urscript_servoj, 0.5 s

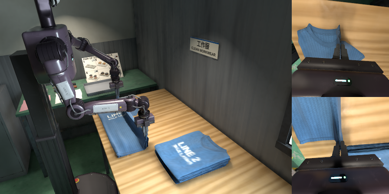R joints 5 -1 -3 82 15 -87 71, 477 -214 103, 0 1 -100, 99 14 0, 3. L joints 41 66 -77 87 -56 -16 21, 389 397 103, 0 0 -100, 99 14 0, 3. Torso joints 945. Base. Camera 271 -1204 842, 20 88 -44, 97 -25 -6
servoj([0.0910, -0.0233, -0.0494, 1.4367, 0.2548, -1.5249, 1.2311]) # right
rq_move(247) # right
servoj([0.7189, 1.1580, -1.3401, 1.5100, -0.9736, -0.2754, 0.3631]) # left
rq_move(247) # left
set_torso([0.945])
set_base([0.000, 0.000, 0.0000])

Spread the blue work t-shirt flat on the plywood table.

servoj([-0.0682, 0.0243, -0.0787, 1.7264, 0.2860, -1.6619, 1.2299]) # right
rq_move(252) # right
servoj([0.6857, 1.3464, -1.3167, 1.7934, -0.9941, -0.2992, 0.4690]) # left
rq_move(252) # left
set_base([0.000, 0.000, 0.0004])
